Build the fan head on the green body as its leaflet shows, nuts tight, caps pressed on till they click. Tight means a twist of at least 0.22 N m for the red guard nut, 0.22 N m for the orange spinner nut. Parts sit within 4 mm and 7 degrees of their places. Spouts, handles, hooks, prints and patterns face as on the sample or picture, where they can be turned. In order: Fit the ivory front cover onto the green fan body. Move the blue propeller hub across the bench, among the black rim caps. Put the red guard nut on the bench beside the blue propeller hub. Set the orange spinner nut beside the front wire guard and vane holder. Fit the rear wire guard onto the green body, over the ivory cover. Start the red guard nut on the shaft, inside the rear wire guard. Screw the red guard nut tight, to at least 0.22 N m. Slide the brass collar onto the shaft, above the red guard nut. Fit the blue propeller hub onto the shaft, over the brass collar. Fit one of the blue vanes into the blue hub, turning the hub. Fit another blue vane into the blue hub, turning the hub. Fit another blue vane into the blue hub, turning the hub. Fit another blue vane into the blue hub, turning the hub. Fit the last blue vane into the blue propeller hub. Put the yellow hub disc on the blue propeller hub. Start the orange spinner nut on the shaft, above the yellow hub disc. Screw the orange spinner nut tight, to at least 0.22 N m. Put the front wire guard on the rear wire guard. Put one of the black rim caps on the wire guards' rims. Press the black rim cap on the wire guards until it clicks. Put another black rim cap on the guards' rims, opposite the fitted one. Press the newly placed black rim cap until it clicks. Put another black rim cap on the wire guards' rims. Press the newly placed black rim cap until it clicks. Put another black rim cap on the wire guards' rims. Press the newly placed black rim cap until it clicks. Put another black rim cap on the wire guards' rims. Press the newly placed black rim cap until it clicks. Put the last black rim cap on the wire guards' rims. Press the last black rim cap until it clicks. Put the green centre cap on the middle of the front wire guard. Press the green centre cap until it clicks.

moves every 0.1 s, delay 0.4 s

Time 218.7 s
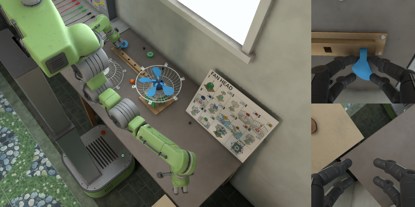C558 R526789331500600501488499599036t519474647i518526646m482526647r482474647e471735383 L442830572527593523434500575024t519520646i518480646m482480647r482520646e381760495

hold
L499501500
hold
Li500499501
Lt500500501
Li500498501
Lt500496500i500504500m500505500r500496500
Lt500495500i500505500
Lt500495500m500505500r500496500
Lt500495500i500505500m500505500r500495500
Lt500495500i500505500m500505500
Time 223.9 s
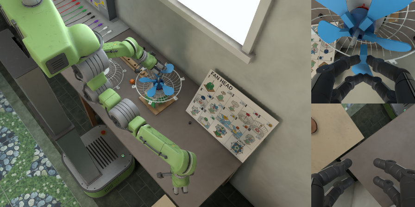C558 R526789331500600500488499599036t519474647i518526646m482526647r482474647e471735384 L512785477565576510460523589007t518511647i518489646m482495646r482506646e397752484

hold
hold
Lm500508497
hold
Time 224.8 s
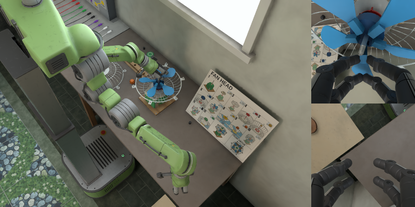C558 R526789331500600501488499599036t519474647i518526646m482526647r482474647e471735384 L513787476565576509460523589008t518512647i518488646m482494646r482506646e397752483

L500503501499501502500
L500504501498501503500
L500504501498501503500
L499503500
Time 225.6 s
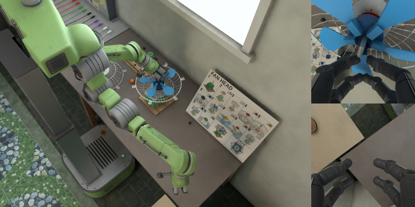C558 R526789331500600501488499599036t519474647i518526646m482526647r482474647e471735384 L513789476562578507460524589008t518512647i518488646m482494646r482506646e399752484

L502500494510500507500
L504500495509500510500
L505501497507500512500
L504502499503501512500
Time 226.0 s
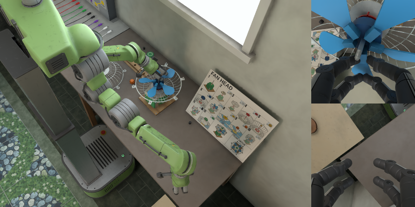C558 R526789331500600500488499599036t519474647i518526646m482526647r482474647e471735384 L512790476560579511460519590008t518512647i518488646m482494646r482506646e399752483

L503502501498501510500
L502503502496500508500
L501504502496500507500
L501505502497500506500
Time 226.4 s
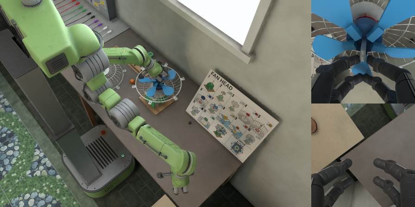C558 R526789331500600501488499599036t519474647i518526646m482526647r482474647e471735384 L514791475548586519459503591008t518512647i518488646m482494646r482506646e409747480

L501504501498500504500
L500505501
hold
L498502500
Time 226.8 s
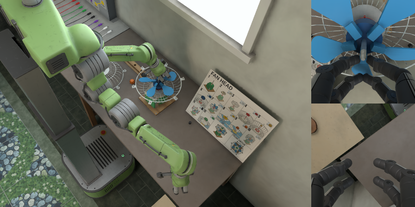C558 R526789331500600500488500599036t519474647i518526646m482526647r482474647e470735384 L515793475538591514459503591008t518512647i518488646m482494646r482506646e415744480

hold
hold
Li499509497r500493497
Lt500497499i500504499m500504499r500497499
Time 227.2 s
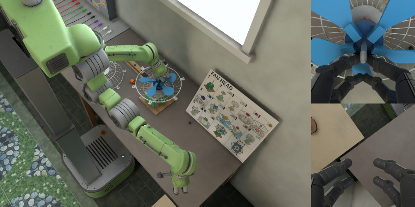C558 R526789331500600501488499599036t519474647i518526646m482526647r482474647e470735384 L516795475537592514458503591008t518512646i518488646m482494646r482506646e416743480

Lt500501500i500500501m500499500r500501500
Li500499500
Lt500501500i500498500m500498500r500501500
Lt500502500i500497500m500498500r500502500
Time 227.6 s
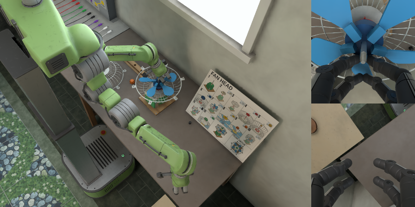C558 R526789331500600501488499599036t519474647i518526646m482526647r482474647e470735384 L516795475537592513458503591008t518512647i518488646m482494646r482506646e417743480

Lt500503500i500496500m500497500r500503500
Lt500505500i500493500m500490500r500509500
Lt500503500i500492500r500509500
Li500496500m500493500
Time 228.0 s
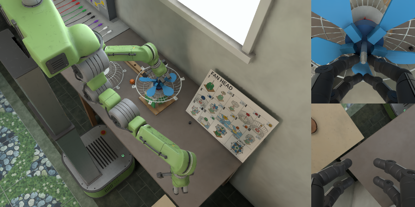C558 R526789331500600501488499599036t519474647i518526646m482526647r482474647e470735384 L516795475537592513458503591012t518514647i518486647m482492647r482508646e416743480

Li500501500
L499496500
L499491500m500499500
L498486501
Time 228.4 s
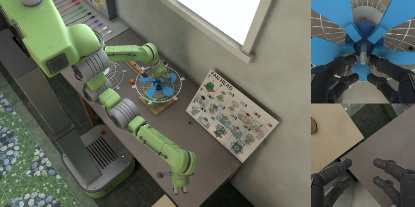C558 R526789331500600501488499599036t519474647i518526646m482526647r482474647e470735384 L516795475537592514458503591023t518518647i518479647m482483646r482517646e416743480

L498483501
L498485500
L499491500
hold
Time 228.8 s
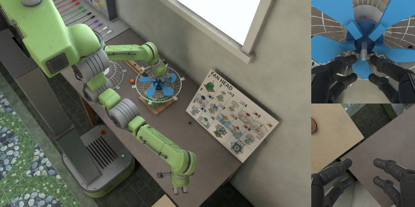C558 R526789331500600501488499599036t519474647i518526646m482526647r482474647e470735384 L516792475537592513459503591021t518518647i518481647m482482646r482518646e417742480

hold
hold
Lt500504501i500496501m500496501r500504502
Lt500518505i500482505m500482505r500518505
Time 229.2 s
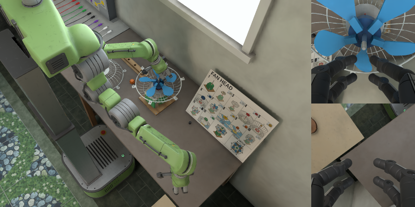C558 R526789331500600501488499599036t519474647i518526646m482526647r482474647e470735384 L516788475537592513458503591021t518518647i518481647m482482647r482518646e417741480

Lt500535504i500463504m500463504r500537504
Lt500543499i500454499m500454499r500547499
Lt500535495i500463495m500463495r500538495
Lt500521495r500521495
hold
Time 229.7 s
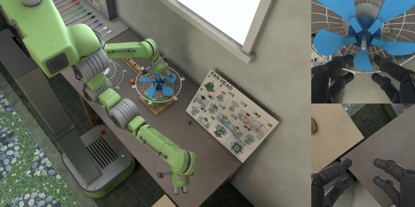C558 R526789331500600501488499599036t519474647i518526646m482526647r482474647e470735384 L516788476537592514458503591059t518538652i518463651m482463651r482536651e417741480

hold
hold
L498499500t500499500i500501500m500501500r500499500
L494497499t500488500i500506500m500506500r500494500
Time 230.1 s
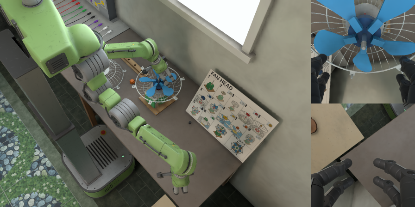C558 R526789331500600501488499599036t519474647i518526646m482526647r482474647e470735384 L516788476537592514458503591126t518573647i518427647m482427647r482573647e417741480

L487494497500501501500t500487500i500511500m500512500r500489500
L472494492500503502500t500489500i500511500m500511500r500489500
L456496488500505503500t500493500i500511500m500511500r500489500
L443499484500507505500t500495500i500511500m500511500r500489500
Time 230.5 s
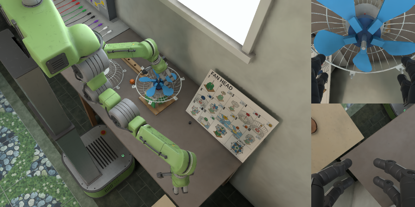C558 R526789331500600501488499599036t519474647i518526646m482526647r482474647e470735384 L515788475537592514458503591125t518570647i518429647m482429647r482571647e416741480

L436502483500509506500t500496500i500511500m500511500r500489500
L434506482500512507500t500495500i500511500m500511500r500489500
L435510482500513508500t500493500i500511497m500511496r500489497
L438514482500514509500t500492500i500511492m500511491r500489492
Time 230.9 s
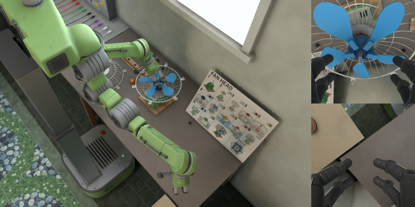C558 R526789331499600501488499599036t519474647i518526646m482526647r482474647e470735384 L500786471534593511464502593097t518557647i518444647m482444647r482556647e404743481

L439519481499515509500t500492499i500512486m500512485r500488486
L442525480499516508500t500492495i500511487m500511488r500489487
L446532479499517508500t500491492i500511492m500511493r500489492
L453541478499516507500t500491489i500505497m500504498r500495497
